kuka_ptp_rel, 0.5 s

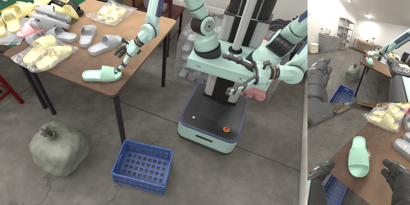R joints 37 10 8 134 74 -45 53, 457 -601 865, 34 -61 -72, -87 -49 0, 135, tips 0 -80 177, 15 78 178, -15 78 178. L joints -8 16 -16 144 77 79 -78, 474 24 1033, 39 -92 -7, -86 -39 33, 152, tips 0 92 177, 15 -91 178, -15 -91 178. Torso joints 399. Camera 1322 51 1705, -60 -28 -75, -44 90 1

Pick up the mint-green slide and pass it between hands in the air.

R: PTP_REL {A1 2.37, A2 7.94, A3 -1.40, A4 -3.43, A5 -8.66, A6 -1.80, A7 7.99}
R: GRIP(111.6)
R: SET_thumb({thumb_x 0.0, thumb_y 13.4, thumb_z 0.1})
R: SET_index({index_x 0.0, index_y -12.5, index_z 0.1})
R: SET_middle({middle_x 0.0, middle_y -12.5, middle_z 0.1})
L: PTP_REL {A1 0.00, A2 0.05, A3 0.00, A4 -0.05, A5 0.00, A6 0.00, A7 0.03}
